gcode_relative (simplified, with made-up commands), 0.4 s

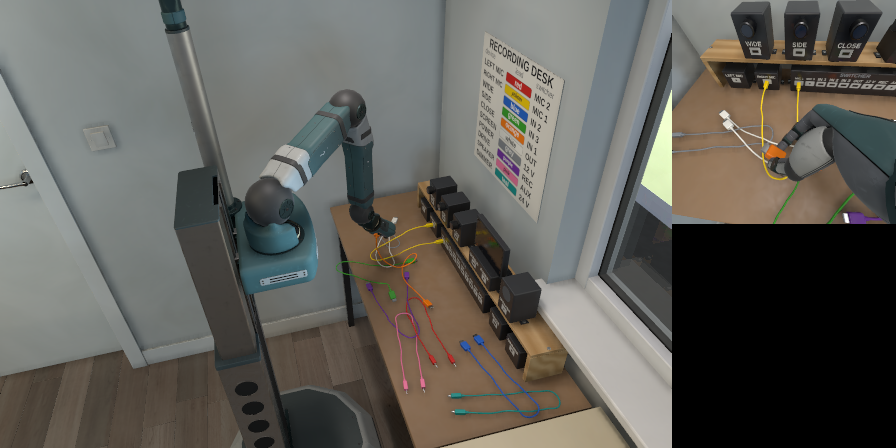R 406 351 116, -15 63 -76, 91 -22 -36, 7, tips 16 31 124, 16 61 125, 7 45 62. Base. Camera 68 -997 1219, 11 79 -60, 97 -21 -9

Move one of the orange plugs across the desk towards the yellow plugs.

G91 G1 X32.6 Y6.9 Z-37.3 A0.1 B-0.3 C-1.5 S0.0
M100 (thumb) 0.5 1.1 -0.5
